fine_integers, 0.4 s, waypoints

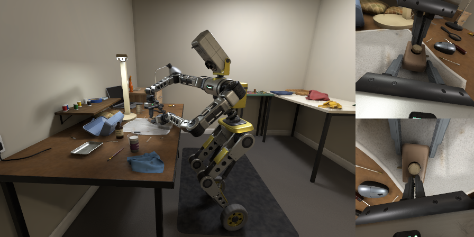R 497 -279 50, 0 0 -100, 71 71 0, 5. L 462 -218 32, 43 -84 -34, -89 -45 0, 60. Base. Camera 550 1095 424, -19 -94 -28, -98 20 0
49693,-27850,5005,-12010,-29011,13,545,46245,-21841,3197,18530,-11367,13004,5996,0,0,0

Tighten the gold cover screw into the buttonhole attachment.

49026,-28125,5005,-23715,-20496,40,24,46203,-21824,3237,18617,-11314,13042,4541,-1,0,-13
